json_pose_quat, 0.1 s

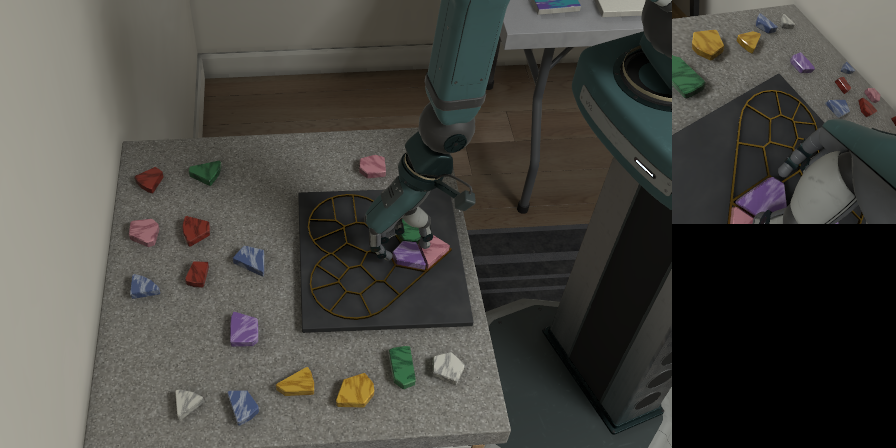R 422 -40 47, -28 10 -96, 93 -22 -29, 29, tips 15 16 125, 15 75 126, 7 44 64. Base. Camera 830 651 1063, -25 -59 -77, -92 39 0
{"arm": {"position": [0.422, -0.040, 0.047], "rotation": [0.126, -0.777, -0.612, 0.081], "gripper": 0.029, "thumb": [0.015, 0.016, 0.125], "index": [0.015, 0.075, 0.126], "middle": [0.007, 0.044, 0.064]}, "base": [0.000, 0.000, 0.000]}

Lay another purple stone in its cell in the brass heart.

{"arm": {"position": [0.422, -0.039, 0.063], "rotation": [0.126, -0.775, -0.614, 0.081], "gripper": 0.034, "thumb": [0.015, 0.014, 0.125], "index": [0.015, 0.081, 0.126], "middle": [0.007, 0.043, 0.071]}}
